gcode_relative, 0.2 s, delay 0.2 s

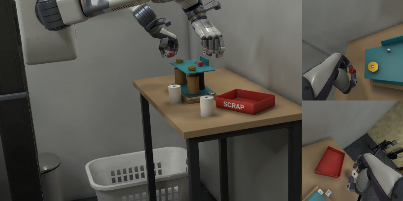R 589 -172 179, 0 0 -100, 26 -97 0, 16, tips 17 25 107, 17 69 108, 6 44 75, -10 40 66, -22 39 59. L 526 171 127, 4 2 -100, -86 -52 -4, 4, tips 18 -33 106, 18 -59 108, 6 -45 63, -10 -43 56, -22 -41 51. Base. Camera -4 -1795 540, 21 94 -28, 97 -24 -8

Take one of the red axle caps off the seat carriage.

T1 G91 G1 X1.1 Y44.3 Z-4.2 A0.0 B0.0 C0.0 S16.1
T2 G91 G1 X-4.4 Y6.3 Z-29.2 A0.2 B0.2 C-8.0 S0.0
